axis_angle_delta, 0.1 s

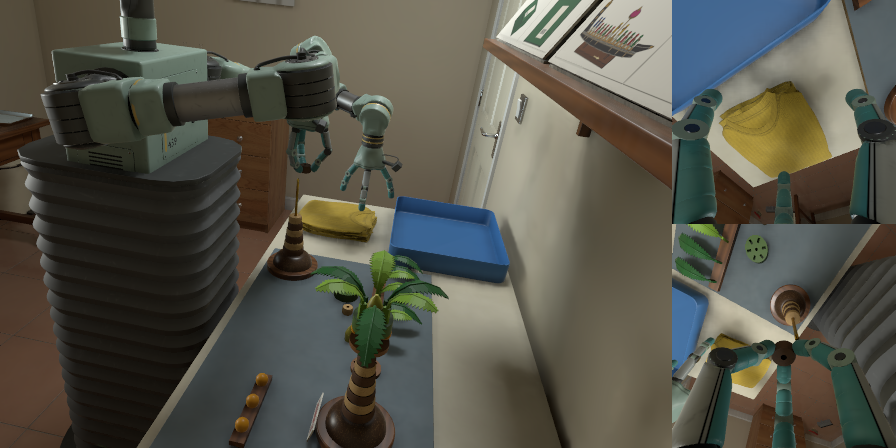R 346 133 284, 1 0 -100, -100 -1 -1, 22, tips 0 -20 147, 17 10 147, -15 9 146. L 480 363 139, 0 0 -100, 0 -100 0, 142, tips 0 82 147, 71 -41 147, -71 -41 147. Base. Camera 571 -909 648, -12 89 -43, 98 18 10

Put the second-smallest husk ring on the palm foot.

right position: -1.2 -0.2 0.0; rotation: -0.40 0.92 -0.07 0.4; gripper: 0.8; thumb: 0.0 0.4 -0.1; index: -0.6 -0.4 -0.2; middle: 0.5 -0.3 -0.2
left position: 0.0 0.0 0.0; rotation: 0.98 -0.21 -0.05 0.1
base: 0.0 0.0 0.0
